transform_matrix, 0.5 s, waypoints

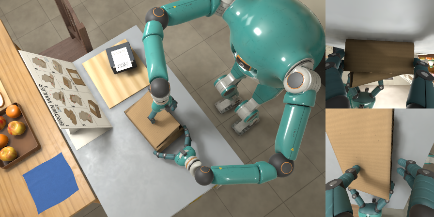R 577 -7 881, 6 2 -100, -99 -11 -6, 85, tips 0 -54 145, 12 48 147, -12 48 147. L 612 98 824, 8 -89 -45, 100 9 0, 126, tips 0 82 141, 12 -83 141, -12 -85 140. Base. Camera 727 392 2018, -13 -34 -93, -83 55 -8
right matrix: 0.110 -0.992 0.057 0.577 -0.994 -0.110 0.016 -0.007 -0.009 -0.058 -0.998 0.881; gripper: 0.085; thumb: 0.000 -0.054 0.145; index: 0.012 0.048 0.147; middle: -0.012 0.048 0.147
left matrix: -0.047 0.995 0.083 0.612 0.445 0.095 -0.890 0.098 -0.894 -0.005 -0.448 0.824; gripper: 0.126; thumb: 0.000 0.082 0.141; index: 0.012 -0.083 0.141; middle: -0.012 -0.085 0.140
base: 0.000 0.000 0.000

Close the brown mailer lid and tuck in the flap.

right matrix: 0.118 -0.983 -0.141 0.571 -0.993 -0.118 -0.008 -0.008 -0.009 0.141 -0.990 0.869; gripper: 0.071; thumb: 0.000 -0.050 0.145; middle: -0.012 0.049 0.147
left matrix: -0.045 0.996 0.079 0.611 0.446 0.091 -0.890 0.097 -0.894 -0.005 -0.448 0.824; thumb: 0.000 0.072 0.145; index: 0.012 -0.079 0.143; middle: -0.012 -0.079 0.142
